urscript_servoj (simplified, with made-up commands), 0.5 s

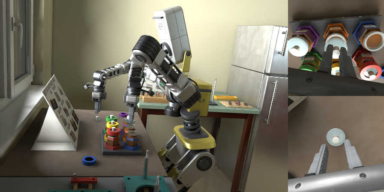R joints 96 59 -104 108 -90 81 -115, 421 -268 64, 0 0 -100, -28 -96 0, 33. L joints 132 21 -117 133 -64 59 79, 262 63 136, 0 0 -100, 28 96 0, 14. Torso joints 299. Base. Camera 438 1290 544, -18 -96 -23, -98 16 10
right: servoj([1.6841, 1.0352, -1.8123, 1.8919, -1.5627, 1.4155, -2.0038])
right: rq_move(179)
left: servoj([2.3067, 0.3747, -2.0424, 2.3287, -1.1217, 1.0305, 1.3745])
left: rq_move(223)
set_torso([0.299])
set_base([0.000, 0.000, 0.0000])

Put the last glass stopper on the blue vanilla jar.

right: servoj([1.6393, 1.0135, -1.8810, 1.8697, -1.6105, 1.3195, -1.9979])
right: rq_move(242)
left: servoj([2.2877, 0.3473, -2.0806, 2.3494, -1.1984, 0.9802, 1.4296])
left: rq_move(240)
set_base([0.000, 0.000, 0.0001])
